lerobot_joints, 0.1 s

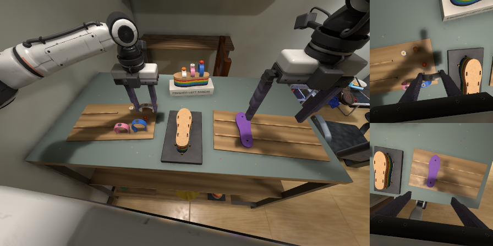R joints 101 44 -83 106 -78 102 -123, 430 -189 196, 0 0 -100, 12 -99 0, 128. L joints 85 44 -78 96 87 -99 61, 486 226 103, -1 0 -100, 18 -98 0, 57. Torso joints 312. Base. Head 10 52. Camera 144 13 474, 61 11 -78, 17 -98 0
{"right_j1.pos": 101.5, "right_j2.pos": 44.0, "right_j3.pos": -82.6, "right_j4.pos": 105.7, "right_j5.pos": -77.8, "right_j6.pos": 102.2, "right_j7.pos": -123.3, "right_grip.pos": 100, "left_j1.pos": 84.7, "left_j2.pos": 44.2, "left_j3.pos": -78.2, "left_j4.pos": 95.8, "left_j5.pos": 87.1, "left_j6.pos": -98.7, "left_j7.pos": 61.3, "left_grip.pos": 44, "t1.pos": 311.9, "forward.pos": 0.0, "left.pos": 0.0, "turn_left.pos": 0.0, "pan.pos": 10.0, "tilt.pos": 51.5}

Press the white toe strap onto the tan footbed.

{"right_j1.pos": 101.4, "right_j2.pos": 44.0, "right_j3.pos": -82.6, "right_j4.pos": 105.7, "right_j5.pos": -77.8, "right_j6.pos": 102.1, "right_j7.pos": -123.3, "right_grip.pos": 100, "left_j1.pos": 85.0, "left_j2.pos": 36.6, "left_j3.pos": -78.4, "left_j4.pos": 94.9, "left_j5.pos": 86.4, "left_j6.pos": -99.1, "left_j7.pos": 66.8, "left_grip.pos": 37, "t1.pos": 312.0, "forward.pos": -0.1, "left.pos": 0.0, "turn_left.pos": 0.0, "pan.pos": 10.0, "tilt.pos": 51.5}
